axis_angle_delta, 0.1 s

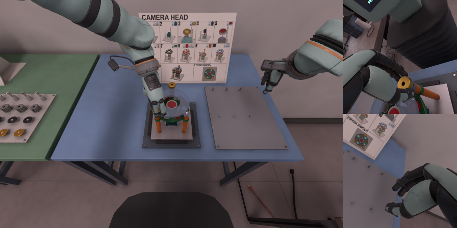R 448 -288 203, 0 0 -100, 94 -35 0, 23, tips 13 22 105, 20 57 105, 5 57 105. L 397 46 154, 0 0 -100, 87 50 0, 22, tips 14 -22 105, 20 -56 106, 6 -56 104. Base. Head 0 48. Camera 132 -2 508, 58 0 -82, 0 -100 0

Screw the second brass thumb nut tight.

right position: 0.0 0.0 0.0; thumb: 0.0 0.0 0.0; index: 0.0 0.1 0.0; middle: 0.0 0.1 0.0
left position: 0.0 -0.1 0.0; rotation: 0.14 -0.13 0.98 0.3; gripper: 2.5; thumb: 0.0 0.1 0.0; index: 0.0 -0.2 0.0; middle: 0.0 -0.3 0.0
base: 0.0 0.0 0.0
head: 0.0 -0.1
